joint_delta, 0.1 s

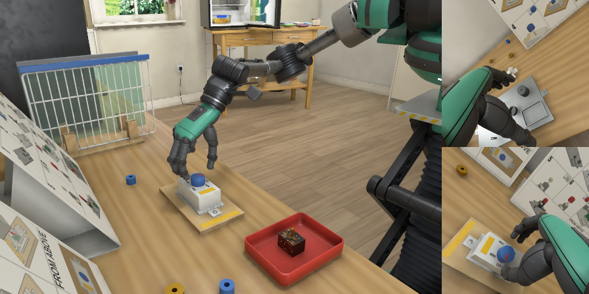R joints 31 52 -28 104 40 -67 30, 546 -291 91, -1 0 -100, 100 2 -1, 50, tips 15 14 125, 24 79 125, 7 79 125, -10 40 66, -22 39 60. L joints 22 26 0 131 25 -106 18, 456 246 210, 0 0 -100, -100 0 0, 96, tips 15 12 123, 21 -106 124, 4 -106 125, -13 -107 122, -28 -104 102. Torso joints 253. Base. Camera 849 259 420, -51 -76 -41, -83 56 -2

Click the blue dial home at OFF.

R494495496491493512499497t500503500i500497500m500498500r500500500l500500500 L500500500499500500500500
